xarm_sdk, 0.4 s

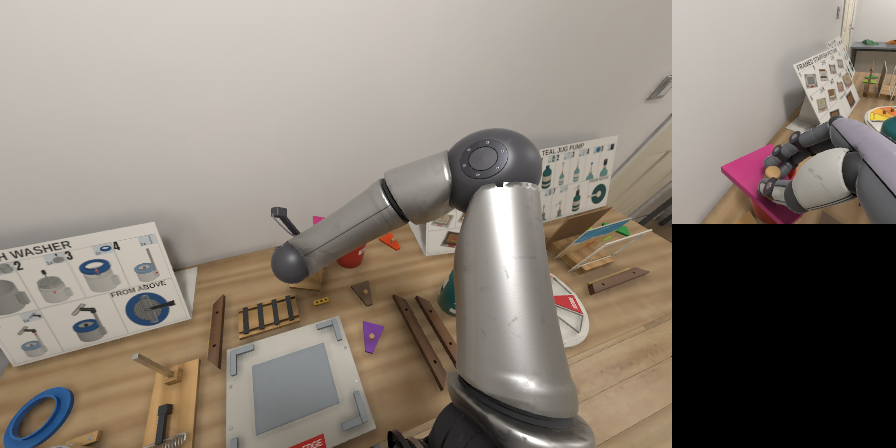R 523 -108 277, 78 5 -62, 8 -100 2, 8, tips 13 28 105, 20 48 106, 6 50 105, -8 32 50. Base. Camera 128 -20 698, 67 -21 -71, -30 -96 0
arm.set_servo_cartesian([522.8, -108.5, 277.2, 178.4, -51.3, 5.7])
arm.set_gripper_position(86)
arm.move_thumb(12.6, 28.3, 104.8)
arm.move_index(20.3, 48.3, 105.9)
arm.move_middle(5.6, 49.8, 105.3)
arm.move_ring(-8.1, 31.6, 49.6)
base.move(0.0, 0.0, 0.0)

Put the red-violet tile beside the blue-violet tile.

arm.set_servo_cartesian([523.0, -112.0, 276.7, 178.7, -51.3, 5.5])
arm.set_gripper_position(0)
arm.move_thumb(13.5, 36.3, 102.7)
arm.move_index(19.2, 43.5, 104.3)
arm.move_middle(5.3, 46.5, 104.0)
arm.move_ring(-8.1, 31.5, 49.6)
base.move(1.5, -105.1, 0.1)
